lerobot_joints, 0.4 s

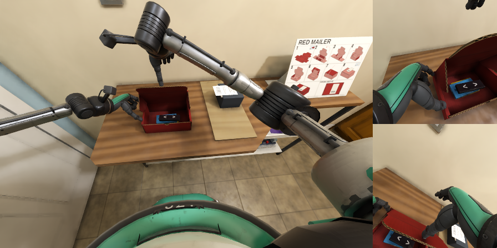R joints 72 12 -61 98 23 -99 63, 547 41 1066, 18 -1 -98, 98 -2 18, 96, tips 15 -11 123, 21 104 125, 4 106 126, -12 106 122, -28 104 102. L joints 78 68 -96 110 60 -24 69, 511 157 902, 1 -58 -82, -100 -1 0, 54, tips 15 0 124, 15 -93 125, 6 -44 74, -10 -40 66, -22 -39 60. Torso joints 283. Base. Head -6 49. Camera 113 -7 1328, 58 -6 -81, -10 -100 1
{"right_j1.pos": 72.2, "right_j2.pos": 11.6, "right_j3.pos": -60.5, "right_j4.pos": 98.4, "right_j5.pos": 22.5, "right_j6.pos": -98.7, "right_j7.pos": 62.6, "right_grip.pos": 100, "right_thumb_x.pos": 15.0, "right_thumb_y.pos": -11.5, "right_thumb_z.pos": 123.3, "right_index_x.pos": 20.9, "right_index_y.pos": 104.4, "right_index_z.pos": 124.7, "right_middle_x.pos": 3.8, "right_middle_y.pos": 106.5, "right_middle_z.pos": 125.7, "right_ring_x.pos": -12.3, "right_ring_y.pos": 106.4, "right_ring_z.pos": 121.7, "right_little_x.pos": -27.8, "right_little_y.pos": 104.2, "right_little_z.pos": 102.3, "left_j1.pos": 78.0, "left_j2.pos": 67.6, "left_j3.pos": -96.0, "left_j4.pos": 110.3, "left_j5.pos": 60.3, "left_j6.pos": -24.1, "left_j7.pos": 69.4, "left_grip.pos": 56, "left_thumb_x.pos": 15.4, "left_thumb_y.pos": 0.4, "left_thumb_z.pos": 124.2, "left_index_x.pos": 15.0, "left_index_y.pos": -93.3, "left_index_z.pos": 125.5, "left_middle_x.pos": 6.3, "left_middle_y.pos": -43.9, "left_middle_z.pos": 74.4, "left_ring_x.pos": -9.7, "left_ring_y.pos": -40.0, "left_ring_z.pos": 65.9, "left_little_x.pos": -21.5, "left_little_y.pos": -38.8, "left_little_z.pos": 59.9, "t1.pos": 282.9, "forward.pos": 0.0, "left.pos": 0.0, "turn_left.pos": 0.0, "pan.pos": -5.6, "tilt.pos": 49.3}

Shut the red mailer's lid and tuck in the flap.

{"right_j1.pos": 66.1, "right_j2.pos": 17.2, "right_j3.pos": -71.0, "right_j4.pos": 115.4, "right_j5.pos": 8.6, "right_j6.pos": -101.3, "right_j7.pos": 73.6, "right_grip.pos": 100, "right_thumb_x.pos": 15.0, "right_thumb_y.pos": -12.2, "right_thumb_z.pos": 122.6, "right_index_x.pos": 21.1, "right_index_y.pos": 106.0, "right_index_z.pos": 123.8, "right_middle_x.pos": 3.8, "right_middle_y.pos": 106.6, "right_middle_z.pos": 125.7, "right_ring_x.pos": -12.3, "right_ring_y.pos": 106.5, "right_ring_z.pos": 121.7, "right_little_x.pos": -27.6, "right_little_y.pos": 104.3, "right_little_z.pos": 102.5, "left_j1.pos": 77.7, "left_j2.pos": 67.5, "left_j3.pos": -95.9, "left_j4.pos": 110.2, "left_j5.pos": 59.5, "left_j6.pos": -23.9, "left_j7.pos": 70.0, "left_grip.pos": 56, "left_thumb_x.pos": 15.0, "left_thumb_y.pos": 0.1, "left_thumb_z.pos": 124.2, "left_index_x.pos": 15.0, "left_index_y.pos": -93.5, "left_index_z.pos": 125.5, "left_middle_x.pos": 6.3, "left_middle_y.pos": -43.1, "left_middle_z.pos": 73.7, "left_ring_x.pos": -9.7, "left_ring_y.pos": -40.1, "left_ring_z.pos": 65.3, "left_little_x.pos": -21.3, "left_little_y.pos": -38.8, "left_little_z.pos": 59.9, "t1.pos": 282.9, "forward.pos": 0.0, "left.pos": 0.0, "turn_left.pos": 0.0, "pan.pos": -5.6, "tilt.pos": 49.3}
